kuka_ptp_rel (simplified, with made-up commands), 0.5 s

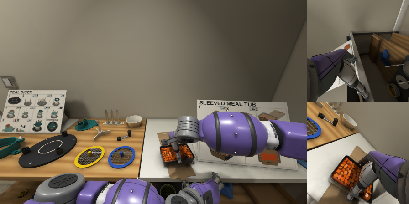R joints 123 38 -102 106 -127 69 -113, 575 -105 926, 1 -12 -99, 99 15 0, 96, tips 15 -12 123, 21 101 126, 4 103 126, -13 102 122. L joints 90 12 -96 110 -5 -55 12, 464 -184 878, 83 -11 -54, 6 99 -11, 96, tips 15 12 123, 21 -106 124, 4 -106 125, -13 -107 122. Torso joints 398. Base. Camera 190 0 1318, 94 0 -34, 0 -100 0

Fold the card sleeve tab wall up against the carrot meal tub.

R: PTP_REL {A1 1.25, A2 -2.39, A3 1.38, A4 -6.65, A5 3.57, A6 -0.80, A7 -5.26}
R: GRIP(95.8)
R: SET_index({index_x 0.0, index_y 1.3, index_z 0.1})
R: SET_middle({middle_x 0.0, middle_y 2.8, middle_z 0.0})
R: SET_ring({ring_x 0.0, ring_y 3.3, ring_z 0.1})
L: PTP_REL {A1 0.69, A2 0.00, A3 0.19, A4 0.66, A5 1.08, A6 -0.50, A7 -0.51}
L: SET_thumb({thumb_x -0.4, thumb_y -0.9, thumb_z 0.0})
